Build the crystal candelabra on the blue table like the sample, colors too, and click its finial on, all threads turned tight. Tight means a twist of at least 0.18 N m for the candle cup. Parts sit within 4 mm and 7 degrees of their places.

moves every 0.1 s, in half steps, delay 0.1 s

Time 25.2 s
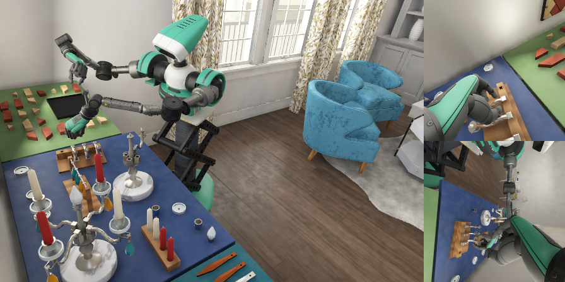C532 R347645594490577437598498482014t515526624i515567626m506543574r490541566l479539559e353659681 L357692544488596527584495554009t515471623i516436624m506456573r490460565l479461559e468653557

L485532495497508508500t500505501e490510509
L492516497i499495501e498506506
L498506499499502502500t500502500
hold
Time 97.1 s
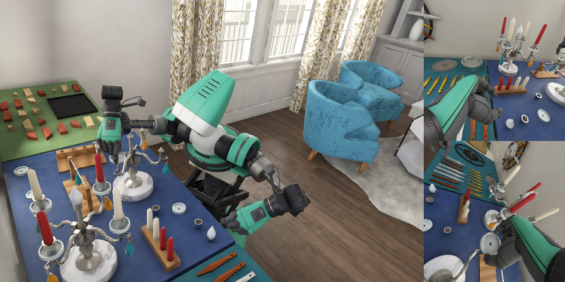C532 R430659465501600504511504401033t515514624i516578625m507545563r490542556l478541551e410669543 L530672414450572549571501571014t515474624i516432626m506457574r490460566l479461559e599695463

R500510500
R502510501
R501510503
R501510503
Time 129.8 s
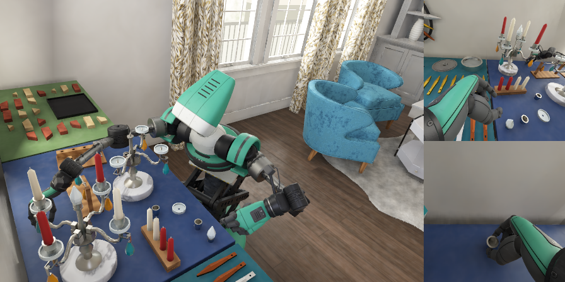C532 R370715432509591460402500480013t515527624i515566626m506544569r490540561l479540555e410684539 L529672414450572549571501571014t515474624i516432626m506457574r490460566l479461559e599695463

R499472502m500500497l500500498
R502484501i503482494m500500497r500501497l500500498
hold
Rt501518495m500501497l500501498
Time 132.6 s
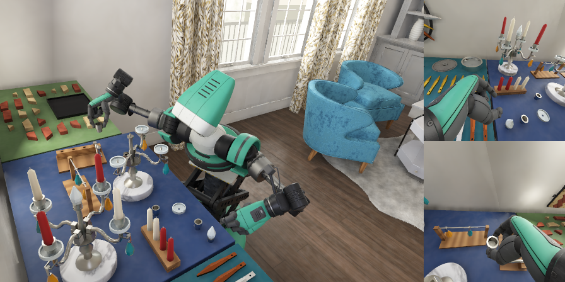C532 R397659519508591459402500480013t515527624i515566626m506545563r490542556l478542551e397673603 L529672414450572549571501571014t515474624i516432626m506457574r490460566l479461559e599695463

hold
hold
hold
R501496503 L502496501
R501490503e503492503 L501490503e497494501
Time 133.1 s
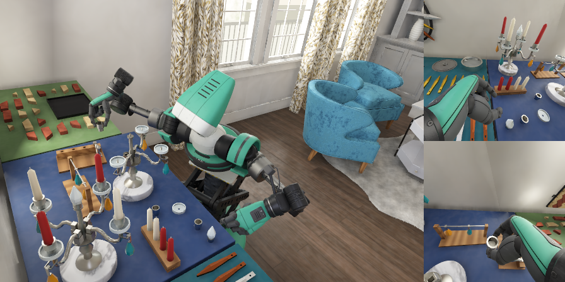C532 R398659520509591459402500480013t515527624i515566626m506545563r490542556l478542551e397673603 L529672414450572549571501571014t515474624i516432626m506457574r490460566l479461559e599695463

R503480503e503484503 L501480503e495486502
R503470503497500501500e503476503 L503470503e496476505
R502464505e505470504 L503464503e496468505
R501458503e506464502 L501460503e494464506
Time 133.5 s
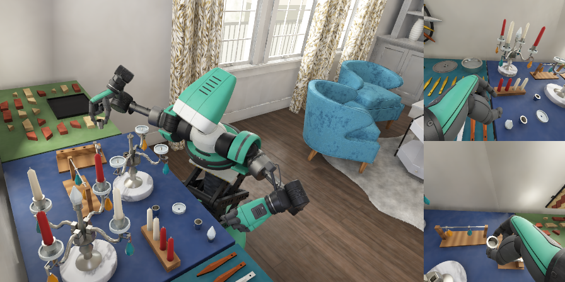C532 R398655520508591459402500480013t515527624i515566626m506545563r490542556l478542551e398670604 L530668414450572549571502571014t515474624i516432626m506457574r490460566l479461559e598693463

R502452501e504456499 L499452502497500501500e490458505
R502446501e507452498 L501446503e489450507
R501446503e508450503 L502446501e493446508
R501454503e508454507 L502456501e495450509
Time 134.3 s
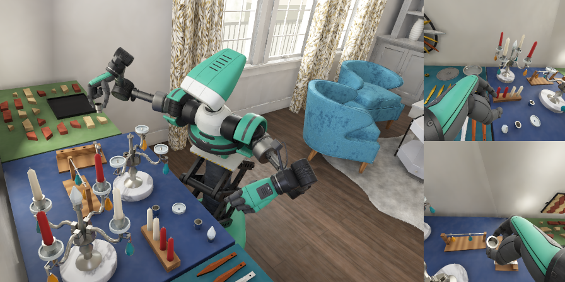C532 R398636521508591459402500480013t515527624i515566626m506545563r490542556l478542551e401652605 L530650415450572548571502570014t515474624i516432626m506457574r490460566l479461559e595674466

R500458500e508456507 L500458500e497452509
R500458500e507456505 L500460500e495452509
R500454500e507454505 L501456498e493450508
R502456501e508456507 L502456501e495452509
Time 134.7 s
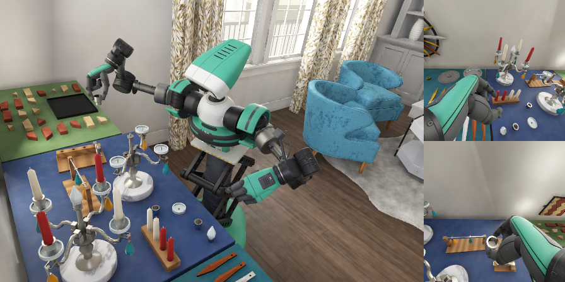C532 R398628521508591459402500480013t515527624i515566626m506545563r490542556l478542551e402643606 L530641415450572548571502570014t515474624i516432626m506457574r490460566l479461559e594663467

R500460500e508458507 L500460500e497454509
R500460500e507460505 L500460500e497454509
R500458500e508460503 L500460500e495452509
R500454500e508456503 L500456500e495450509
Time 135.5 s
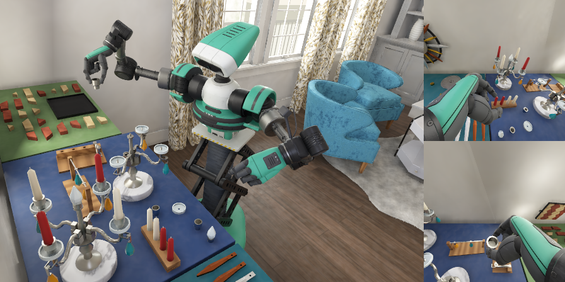C532 R398610521508591459402500480013t515527624i515566626m506545563r490542556l478542551e405625607 L530624415450572548571502570014t515474624i516432626m506457574r490460566l479461559e592643470

R500458500e506458502 L500458500e495452507
R500458500e506458502 L500460500e495452507
R500456500e506458500 L500458500e494452506
R500454500e505458498 L500454500e494448506
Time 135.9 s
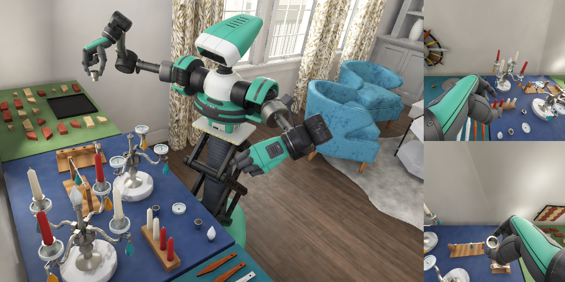C532 R398602521508591459402500480013t515527624i515566626m506545563r490542556l478542551e407617607 L530616415450572548571502570014t515474624i516432626m506457574r490460566l479461559e591634472

R500454500e505456498 L501454498e494448506
R500454500e505456498 L500456500e494448506
R500456500e504456499 L500458500e494450506
R501452498e505454498 L500452500e494446506
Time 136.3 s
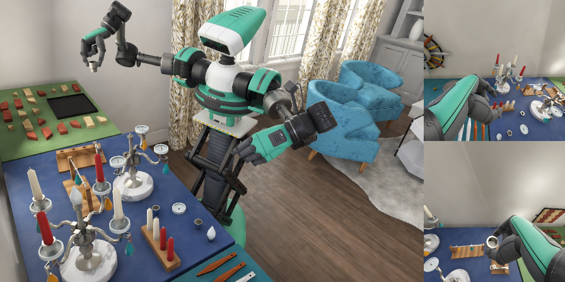C532 R398593521508591459402500480013t515527624i515566626m506545563r490542556l478542551e408608607 L530607415450572548571502570014t515474624i516432626m506457574r490460566l479461559e590624473

R501452498e505454498 L500452500e494444504
R498452499e505454498 L501452498501498498500e494444504
R498452499e504456495 L501452498e492446504
R500452500e505456493 L498452499e492448504
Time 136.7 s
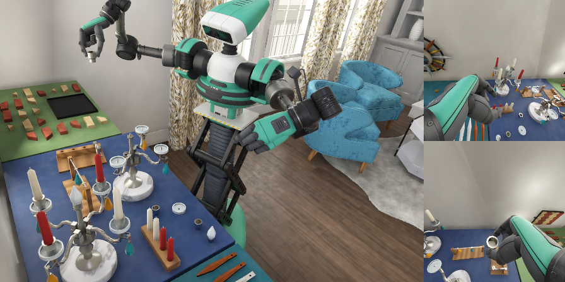C532 R398584520508591459402500480013t515527624i515566626m506545563r490542556l478542551e409599607 L530598414450572548571502571014t515474624i516432626m506457574r490460566l479461559e588613474

R500454500e504458495 L498456499e494450504
R500460500e503460499 L500460500e496454505
R500466500501500498500e503464499 L500466500e499460504
R500474500e501474496 L500474500e497470503
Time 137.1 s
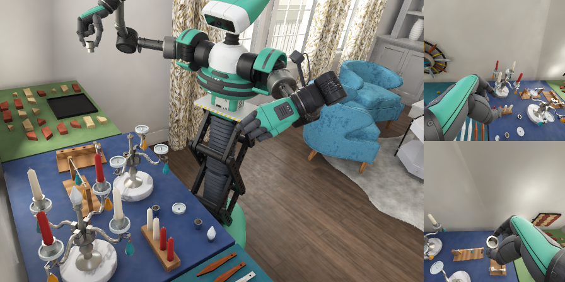C532 R398575520508591459402500480013t515527624i515566626m506545563r490542556l478542551e409591606 L530588414450572548570501571014t515474624i516432626m506457574r490460566l479461559e587603474

R500482500 L500484500502500501500
L500490500
hold
hold
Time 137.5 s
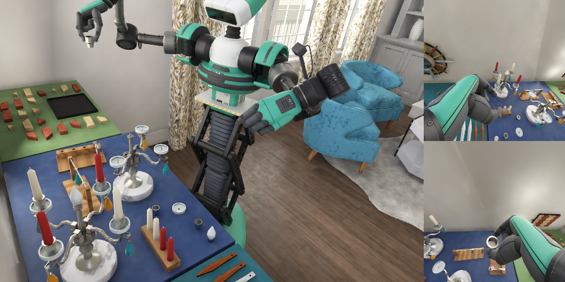C532 R398571520509591459402501480013t515527624i515566626m506545563r490542556l478542551e410587605 L530585414450571549570501571014t515474624i516432626m506457574r490460566l479461559e587599475

R500494500
hold
hold
hold
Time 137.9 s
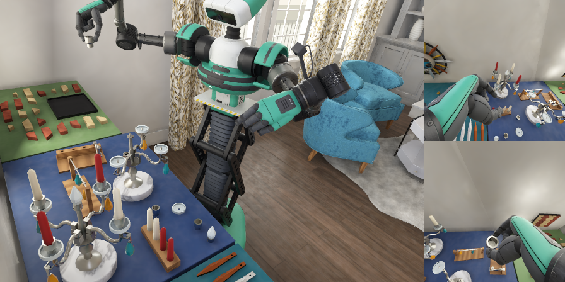C532 R398571520509591459402501480013t515527624i515566626m506545563r490542556l478542551e410587605 L529585414450571549570501571014t515474624i516432626m506457574r490460566l479461559e586599475

B500502494
B500507484
B500513469
B500518457
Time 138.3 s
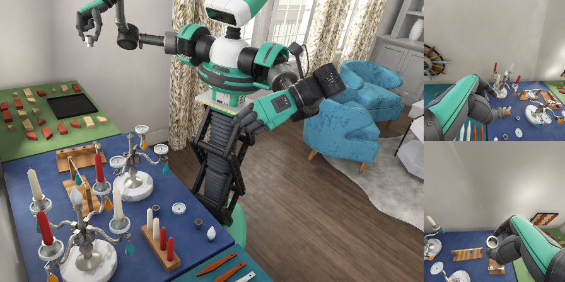C532 R397571523508591459402501483013t515527624i515566626m506545563r490542556l478542551e411587606 L526585414451572550572501569014t515474624i516432626m506457574r490460566l479461559e585599473

B500523445
B500527435
B500531426
B501533421
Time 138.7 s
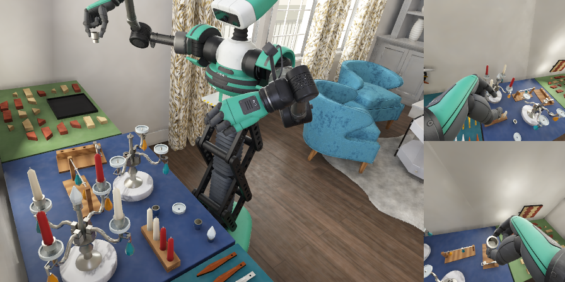C532 R398571539501591458400501498013t515527624i515566626m506545563r490542556l478542551e423587618 L508585411460571557582501557014t515474624i516432626m506457574r490460566l479461559e577598462

B501534418
B501534417
B501534418
B501533422
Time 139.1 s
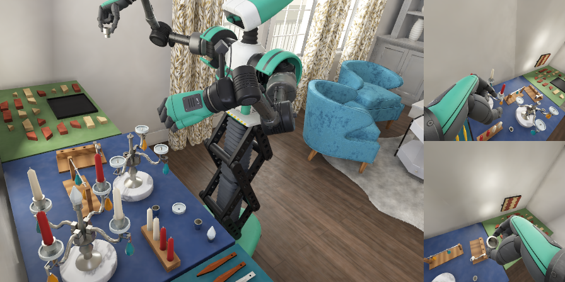C532 R403571562492591459402501521013t515527624i515566626m506545563r490542556l478542551e445587633 L481585412474571565593501537014t515474624i516432626m506457574r490460566l479461559e559598446

B501530428
B501526436
B500522446
B500517459
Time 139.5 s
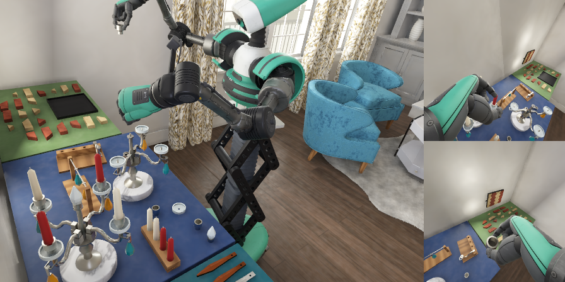C532 R411571579484591461408500540013t515527624i515566626m506545563r490542556l478542551e467587642 L458585417487571569598501518014t515474624i516432626m506457574r490460566l479461559e541598435

B500511472
B500506486
hold
hold
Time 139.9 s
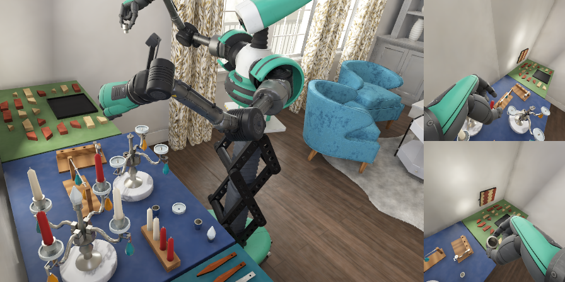C532 R414571585481591462411501546013t515527624i515566626m506545563r490542556l478542551e477587644 L450585420492571570599501511014t515474624i516432626m506457574r490460566l479461559e532598432

hold
hold
hold
R505514487502500501500
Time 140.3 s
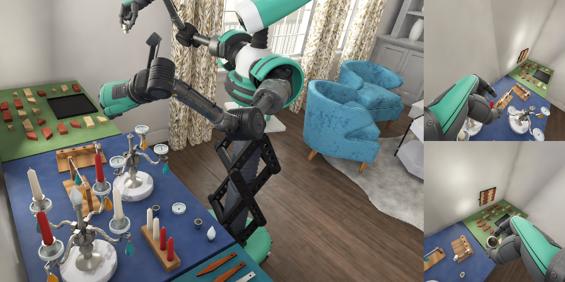C532 R414571586481591462411501546013t515527624i515566626m506545563r490542556l478542551e477587644 L450585421491571569599501511014t515474624i516432626m506457574r490460566l479461559e533598432

R509532475504500499500
R513552462506500500500
R518562454508500501500
R523576440510498501500t500518495r500501500
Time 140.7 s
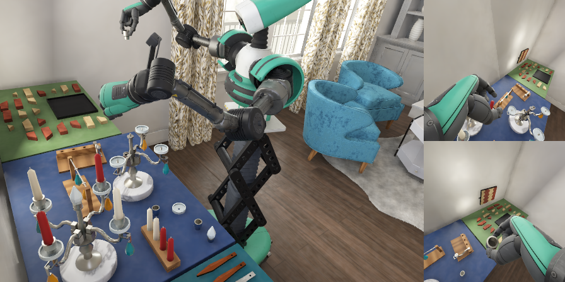C532 R416578580481592465411499546013t515527624i515566626m506545563r490542556l478542551e476589644 L450585421491571569599501511014t515474624i516432626m506457574r490460566l479461559e533598432

R524586432510498501500
R525592430508498501500
R526594431506500500500
R528594432504500499500e488530474
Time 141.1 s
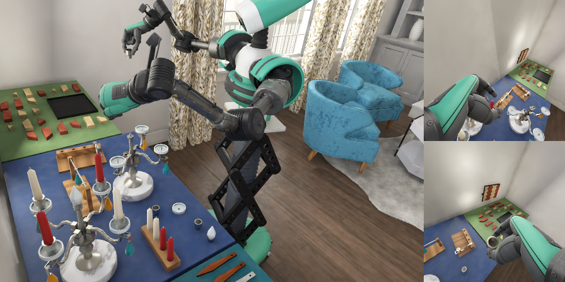C532 R421596568480594471411495545013t514527624i515566626m506545563r490543556l478542551e474596641 L450585420491571569599501511014t515474624i516432626m506457574r490460566l479461559e533598432

R528592432503498499500
R528592433
R530594434498498499500
R530594434496498501500
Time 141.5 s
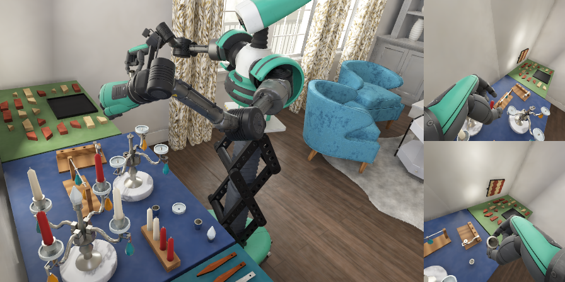C532 R426615554481594472410495544013t514527624i515566626m506545563r490543556l478542551e472602635 L450585421491571569599501511014t515474624i516432626m506457574r490460566l479461559e533598432

R530594434494498500500
R531594437492498499500e499540468
R532592439490498499500
R533588444490496499500
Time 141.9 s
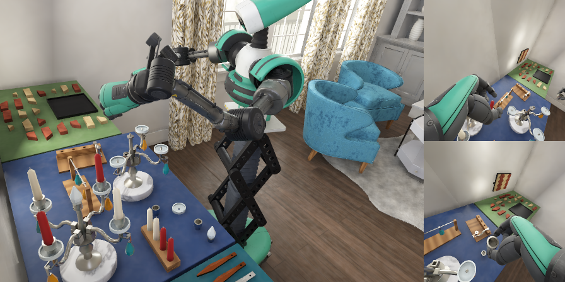C532 R432634541481593468410497543013t514527624i515566626m506545563r490543556l478542551e471612628 L450585420492571569599501511014t515474624i516432626m506457574r490460566l479461559e533598432

R531582447489496500500t503518495
R525568458489498500500
R521552469492500499500
R516536480494500500500
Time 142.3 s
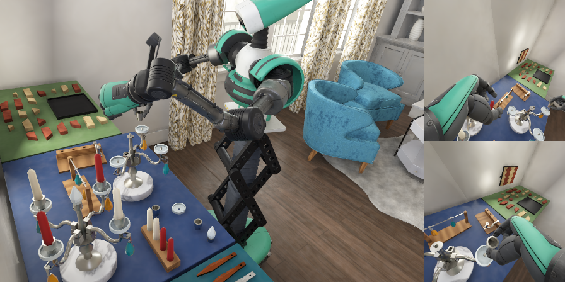C532 R438650531482590461409500542013t515527624i515566626m506545563r490543556l478542551e473620623 L450585420491571569599501511014t515474624i516432626m506457574r490460566l479461559e533598432

R512526485496498501500
hold
R503504499498500499500e497496501
hold
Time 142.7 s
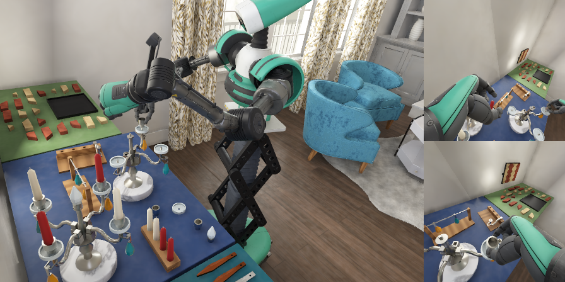C532 R440654528483589459409501541013t515527624i515566626m506545563r490543556l478542551e474624622 L450585420491571569599501511014t515474624i516432626m506457574r490460566l479461559e533598432

hold
hold
R499500502
R499502502
R499506502
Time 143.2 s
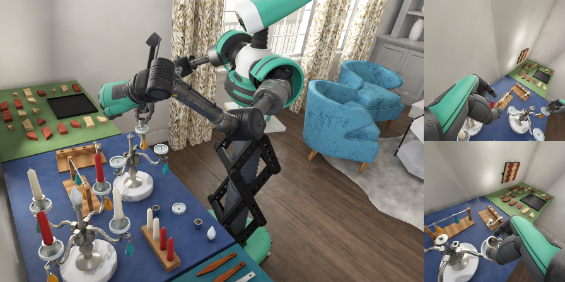C532 R440654528483589458409502541013t515527624i515566626m506545563r490543556l478542551e474623622 L450585420491571569599501511014t515474624i516432626m506457574r490460566l479461559e533598432

R499508502
R499508502
R500508500
R500508500
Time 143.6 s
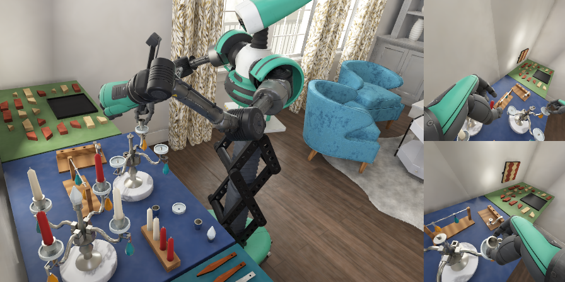C532 R440656529483589458409502541013t515527624i515566626m506545563r490543556l478542551e474623623 L450585421491571569599501511014t515474624i516432626m506457574r490460566l479461559e533598432

R500508500
R500506500
hold
hold
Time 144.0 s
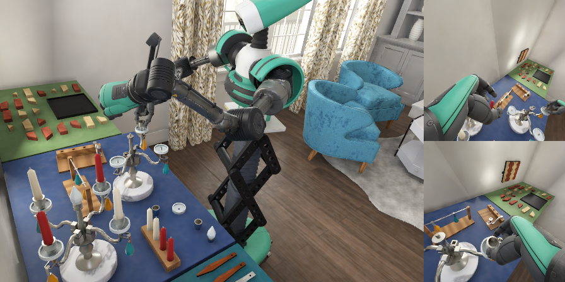C532 R440658528483589458409502541013t515527624i515566626m506545563r490543556l478542551e474624623 L450585421491571569599501511014t515474624i516432626m506457574r490460566l479461559e533598432

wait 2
R500500500t501515496i502486496
Rt501506499i501495499
Rt500499500i500501500
Rt500499500i500501500
Rt500498500i500501500
Rt500498500i500502500
Rt500495500i500505500m500500501r500500501l500500501
Ri500505500m500499505r500498503l501498503
Rm500498507r500497504l501497504
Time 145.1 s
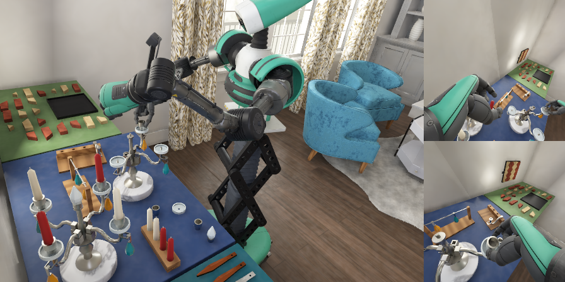C532 R440658528483589458409502541019t514523625i515570626m506545563r490543556l478542551e475624623 L450585420491571569599501511014t515474624i516432626m506457574r490460566l479461559e533598432

Rm500499507r500497504l500499504
Rm500500506r500499506l500500503
Rl500500503
R500500500503498499500
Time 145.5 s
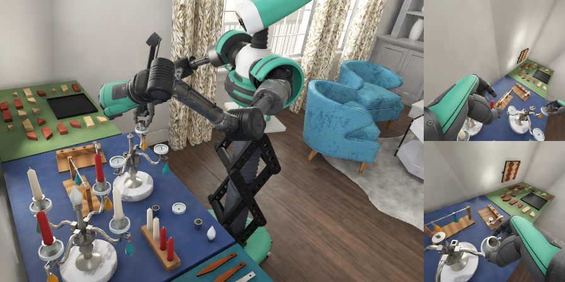C532 R440658528483589458409502541023t514520625i515574626m506543571r490539562l478540556e475624623 L450585421491571569599501511014t515474624i516432626m506457574r490460566l479461559e533598432

R500500500507484498500m500500501r500500502
R498498499514466496500l501500501
R496498499518454496500
R494496498520450497500r500501500
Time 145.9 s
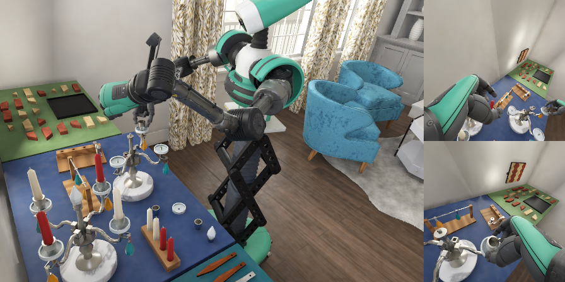C532 R440658528488591461405501531023t514520625i515574626m506543573r490540566l478540558e474623624 L450585420491571569599501511014t515474624i516432626m506457574r490460566l479461559e533598432

R497498497520448498500l500499501e493468519
R499498496521448501500
R499498496520448503500
R499498496521448505500
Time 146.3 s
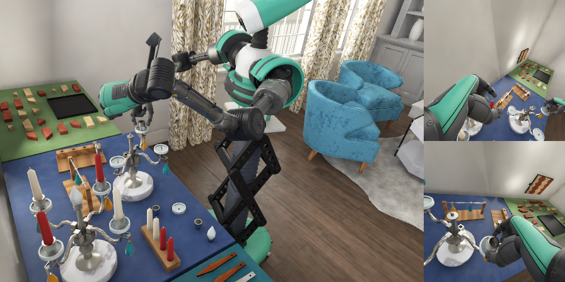C532 R440658528501596473400500496023t514520625i515574626m506543574r490540566l479539559e473617628 L450585421491571569599501511014t515474624i516432626m506457574r490460566l479461559e533598432

R499496497521448507500
R501498498520450509500
R501500498518450510500
R503500497518454510500
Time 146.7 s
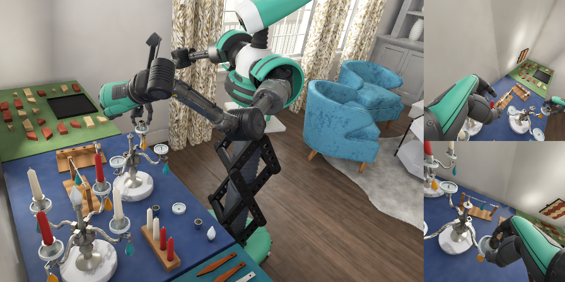C532 R440658528504599488408499462023t514520625i515574626m506543574r490540566l478539560e472613629 L450585421491571569599501511014t515474624i516432626m506457574r490460566l479461559e533598432

R501498498512470508500
R501498498505486504500
Re499492504
hold
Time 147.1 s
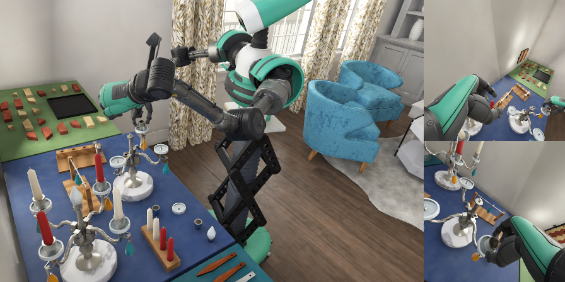C532 R440658528500600497419498442023t514520625i515574626m506543574r490540566l478539560e471611629 L450585420491571569599501511014t515474624i516432626m506457574r490460566l479461559e533598432

hold
hold
R501500503500504500500t501506500i500493500
R501500503498504499500
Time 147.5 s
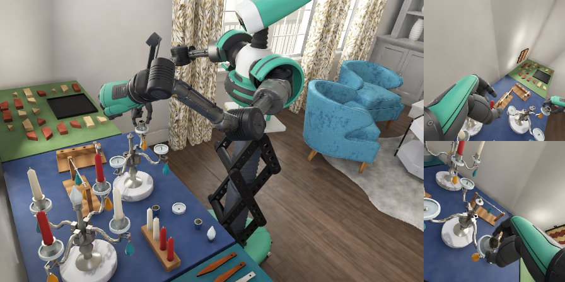C532 R440658528500600497419498442023t514520625i515574626m506543574r490540566l478539560e471610629 L450585421491571569599501511014t515474624i516432626m506457574r490460566l479461559e533598432

R501500503498506499500t500506500i500492500
Rt500505500i500493500
R501500503500504500500t500503499i500494498
R499500502500506500500t501511497i502487496m500501498r500500498l501501498
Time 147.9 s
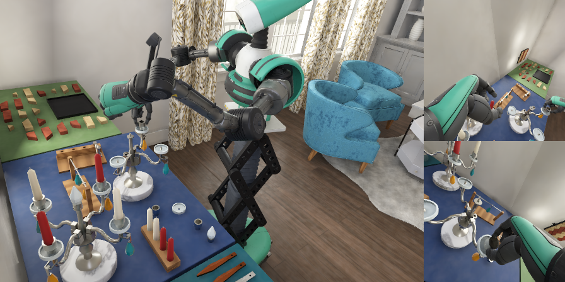C532 R440658528500600496417498444014t515526625i515567627m506543574r490540566l478539560e471611629 L450585420491571569599501511014t515474624i516432626m506457574r490460566l479461559e533598432

R499500502499516497500t502518494i503481493m500500497r500500497
R499498502499528497500t502520494i503479493m500500497r500500497l501500497
R502498501501550498500m500500497r500500497l500500498
R502498501501570498500m500500497r500500497l500500498
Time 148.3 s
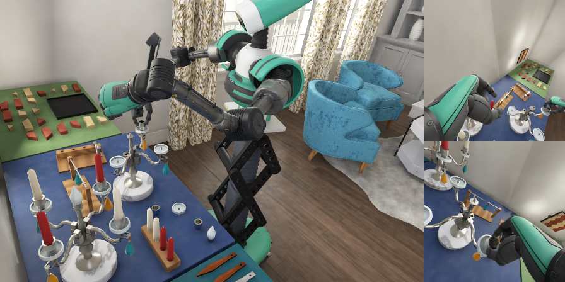C532 R440658528501600495410499456013t515527624i515566625m506543571r490540563l479539557e471612628 L450585420491571569599501511014t515474624i516432626m506457574r490460566l479461559e533598432

R502498501501576498500m500500497r500500497l501500498e486516438
R502498501501572498500m500500497r500500497l501501498
R500498500501570496500
R500498500501570496500m500500497r500501497l500500498
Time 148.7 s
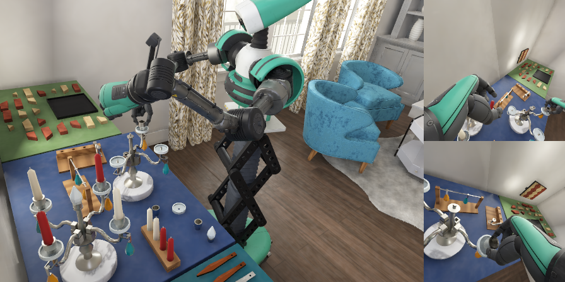C532 R440658528500600495400500505013t515527624i515565625m507544567r490540559l479540554e469615617 L450585420492571569599501511014t515474624i516432626m506457574r490460566l479461559e533598432

R501498503501558498500e496508446
R502498501501540498500m500501498l500501498
R501498503500522500500
R500498500500508500500m500501498r499501499l500501499
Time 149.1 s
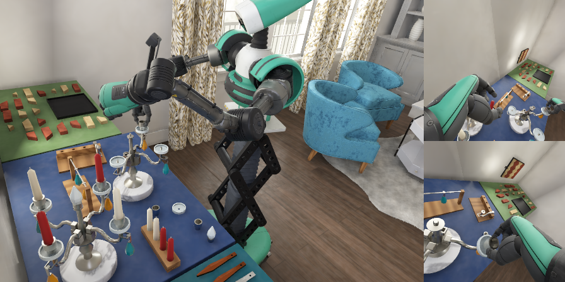C532 R440658528500600495408502540013t515527624i515565625m507544564r490541557l479541552e468617606 L450585420492571569599501511014t515474624i516432626m506457574r490460566l479461559e533598432

hold
hold
Rt501519494r500502499
R501498503500496500500t501510498i502490498r500501500
R501498503500488500500t501500500i500499500r500499500
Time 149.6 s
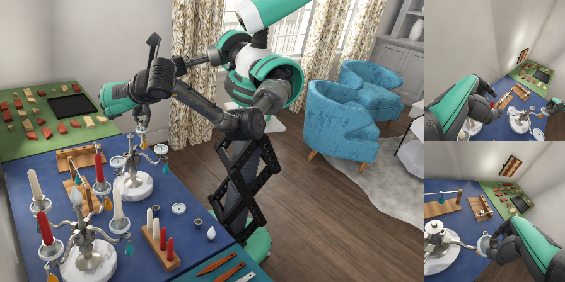C532 R440658528500600495409502541014t515527624i515565625m507545562r490542556l478541551e468618605 L450585421491571569599501511014t515474624i516432626m506457574r490460566l479461559e533598432

R501498503500470500500t500499500i500501500
R500500500499448502500t499498500i500501500
R500500500501424504500t499498500i500501500
R500500500501400504500t499497500i500502500e510474591
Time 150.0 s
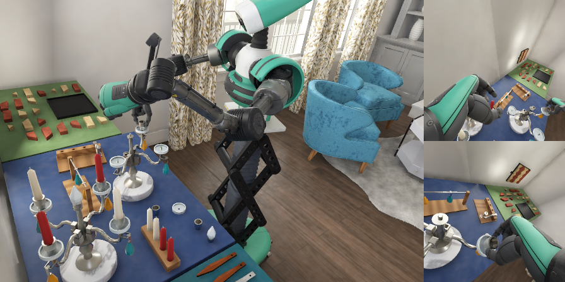C532 R440658528501600495403502523017t516525624i515568626m507545562r490541556l478541551e468617610 L450585420491571570599501511014t515474624i516432626m506457574r490460566l479461559e533598432

R502498501501386504500i500503500
R501498503499380504500t500499500m500499502r500500502l500499501
R502500501499382504500m500499506r500499504l501498503e519470572
R500500500499386504500m500500507l501498505e510458550
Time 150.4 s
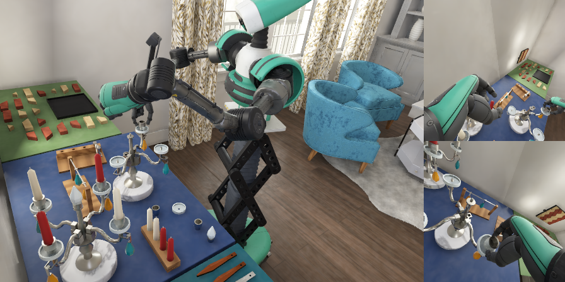C532 R440658528501600497412499452020t515522624i515571626m507545563r490541557l478541551e471612627 L450585421491571569599501511014t515474624i516432626m506457574r490460566l479461559e533598432

R500498500497392503500m500500506r500499506e497440527
R498496499497400503500m500500502
R496496501497408503500m500500502r500500504l500500502
R498498499499406502500m500500502
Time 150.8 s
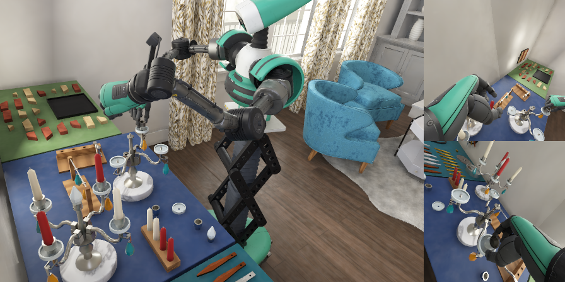C532 R440658529500600497468498405021t515522624i515571626m507544570r490540563l479539556e471603633 L451585421491571569599501511014t515474624i516432626m506457574r490460566l479461559e533599432

R500498500499400504500r500500502l500500502
R501500498499394504500m499500502e478516431
R501500498499388504500m499500502l500500502
R501500498501382504500
